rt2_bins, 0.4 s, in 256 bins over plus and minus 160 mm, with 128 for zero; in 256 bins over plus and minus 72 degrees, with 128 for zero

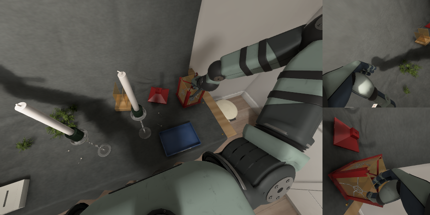R 457 -361 156, -1 -34 -94, 100 1 -1, 16, tips 13 25 105, 20 54 105, 5 53 105, -8 34 56. L 419 553 520, 0 0 -100, -98 19 0, 81, tips 13 10 103, 18 -89 104, 3 -90 105, -11 -90 102. Base. Head -20 59. Camera 117 -22 685, 48 -18 -86, -34 -94 0

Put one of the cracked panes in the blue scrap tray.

0 130 128 120 128 128 129 249 128 133 128 128 123 128 128 124 128 128 128 128 128 128 128 128 128 128 0 128 128 128 128 128 128 128 128 128 128 128 128 128 128 128 128 128
